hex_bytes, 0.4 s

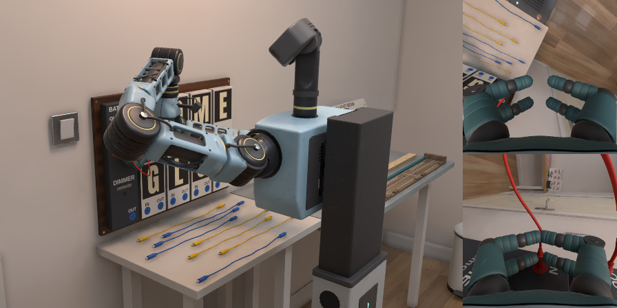R -326 446 1549, -66 26 -70, -16 -97 -21, 0, tips 19 -4 106, 19 5 107, -19 10 107, -19 -10 107. L -166 359 1352, -4 100 2, -21 1 -98, 18, tips 19 17 109, 19 -17 109, -19 -17 109, -19 17 109. Base. Camera 741, 0 27 96, 100 -1 0

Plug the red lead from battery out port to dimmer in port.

81F7FF7B6800800800C7D80067C8A98009DC90E80099F90180065290F911591B817F28205C4D708008008008008008008008008008008008008087FF7FD
